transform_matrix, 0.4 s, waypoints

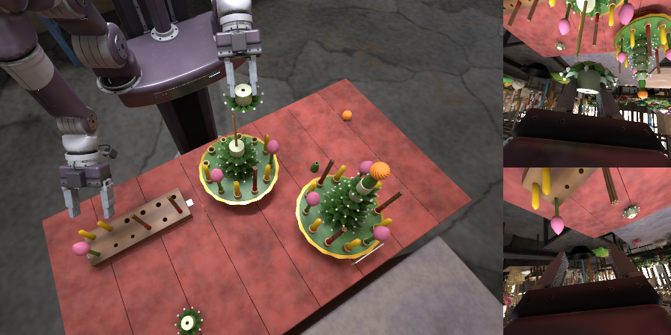R 389 -392 1039, 63 -39 -68, 52 85 0, 76. L 381 50 1214, 67 -29 -68, 41 91 2, 38. Base. Camera 766 -149 1662, -40 23 -89, 50 86 0
right matrix: -0.575 0.525 0.627 0.389 0.357 0.851 -0.385 -0.392 -0.736 0.002 -0.677 1.039; gripper: 0.076
left matrix: -0.618 0.406 0.674 0.381 0.287 0.914 -0.287 0.050 -0.732 0.016 -0.681 1.214; gripper: 0.038
base: 0.000 0.000 0.000

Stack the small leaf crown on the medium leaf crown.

right matrix: -0.576 0.525 0.627 0.390 0.357 0.851 -0.385 -0.393 -0.736 0.002 -0.677 1.039
left matrix: -0.595 0.476 0.648 0.376 0.331 0.880 -0.341 0.017 -0.732 0.011 -0.681 1.211; gripper: 0.028
